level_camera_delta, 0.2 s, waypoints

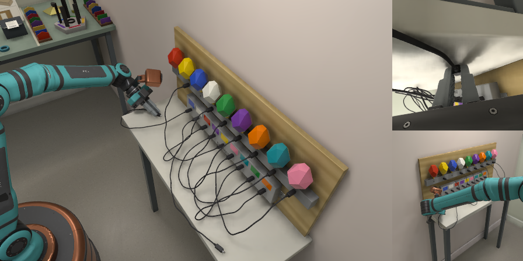R -177 924 993, 69 62 -38, 48 0 88, 11. Camera 1761, 0 72 69, 100 0 0

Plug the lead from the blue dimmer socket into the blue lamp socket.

R496474498500496500489
